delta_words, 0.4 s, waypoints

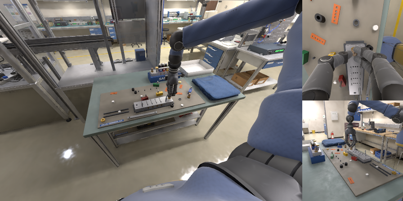R 138 499 592, 0 100 0, 19 0 -98, 1, tips 0 -11 176, 15 11 178, -15 14 178. Base. Head -19 44. Camera 586, 0 70 72, 100 0 0

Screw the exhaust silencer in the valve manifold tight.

R right 4 near 1 cw 45 close 1t500509496i500492497m500493498 B500500500
